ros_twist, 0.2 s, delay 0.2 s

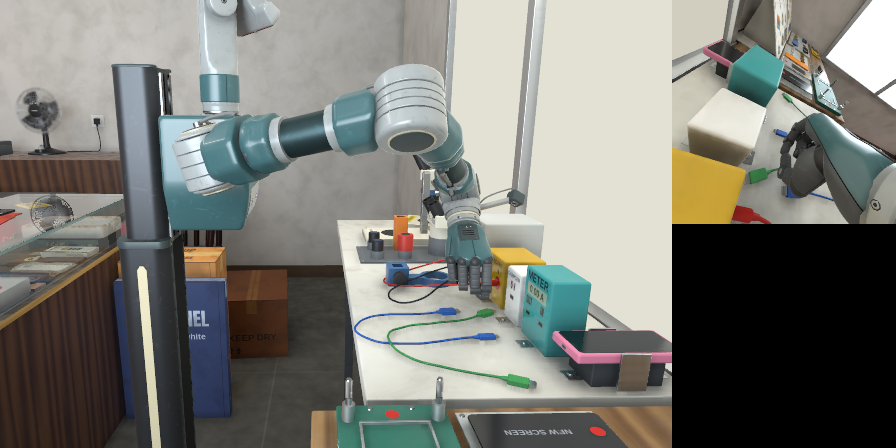R 526 -188 40, 8 -11 -99, -18 -98 9, 0, tips 15 42 106, 20 52 107, 6 43 69, -10 41 62, -21 40 56. Base. Camera 233 -970 358, 5 97 -22, 100 -5 1

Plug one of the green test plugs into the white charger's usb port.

twist: {linear: {x: -0.005, y: 0.017, z: -0.018}, angular: {x: 0.09, y: -0.13, z: 0.80}}
gripper: {position: 0.010}
thumb: {thumb_x: 0.004, thumb_y: -0.001, thumb_z: -0.004}
index: {index_x: 0.000, index_y: 0.000, index_z: 0.000}
middle: {middle_x: 0.000, middle_y: 0.000, middle_z: 0.000}
ring: {ring_x: 0.000, ring_y: 0.000, ring_z: 0.007}
little: {little_x: 0.000, little_y: 0.000, little_z: 0.000}
cmd_vel: {linear: {x: 0.000, y: 0.000}, angular: {z: 0.00}}
